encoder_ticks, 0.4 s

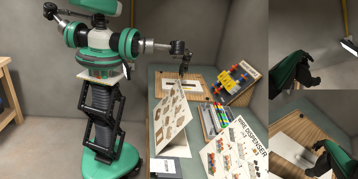R joints 82 62 -107 62 109 -43 -25, 529 -470 92, -21 -8 -98, 93 29 -22, 72, tips 15 4 125, 24 90 126, 6 90 125, -10 41 66, -21 39 60. L joints -15 118 23 133 75 -75 95, 404 290 337, 1 -1 -100, -83 -56 0, 38, tips 15 -10 124, 16 -83 126, 7 -44 74, -10 -41 66, -21 -39 59. Torso joints 392. Base. Camera -1094 -691 826, 81 33 -49, 39 -92 3
2984,2748,825,2748,3287,1555,1765,72,15,4,125,24,90,126,6,90,125,-10,41,66,-21,39,60,1879,3392,2313,3566,2905,1199,3127,38,15,-10,124,16,-83,126,7,-44,74,-10,-41,66,-21,-39,59,392,0,0,2048

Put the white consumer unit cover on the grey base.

2956,2733,834,2725,3298,1574,1748,72,15,3,125,24,90,125,7,91,125,-10,41,67,-21,39,60,1879,3392,2313,3567,2906,1199,3127,38,14,-10,124,16,-84,126,7,-44,74,-10,-41,65,-21,-39,59,392,0,0,2048
